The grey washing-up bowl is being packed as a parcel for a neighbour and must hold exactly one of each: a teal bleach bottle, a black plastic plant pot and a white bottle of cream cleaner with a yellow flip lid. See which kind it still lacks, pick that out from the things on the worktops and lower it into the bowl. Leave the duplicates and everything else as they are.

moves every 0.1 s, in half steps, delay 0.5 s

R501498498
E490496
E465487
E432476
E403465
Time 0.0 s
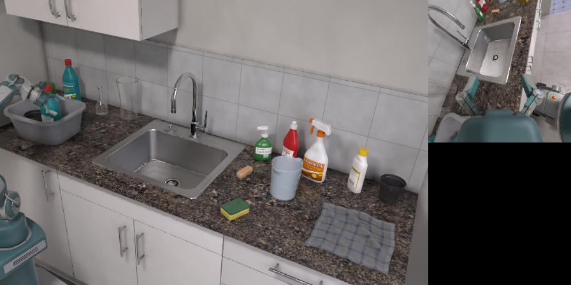C529 R346683656586550507484539409070

E387459
E388459
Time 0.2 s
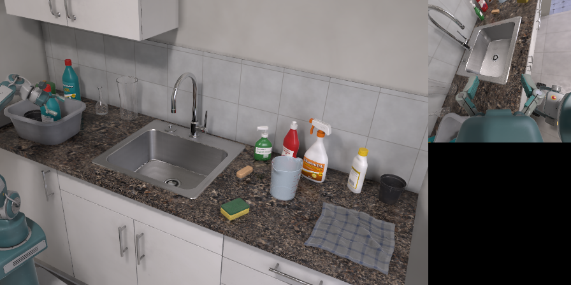C529 R346683656586550507484539409070

E407466
E440478
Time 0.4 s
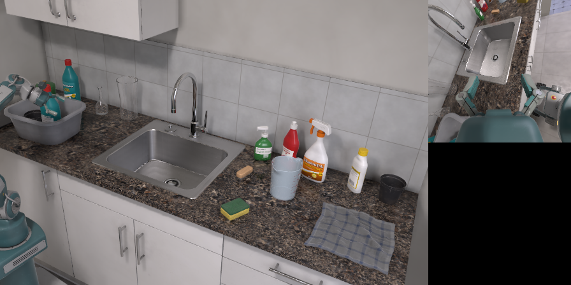C529 R346683656586550507484539409070

hold
hold
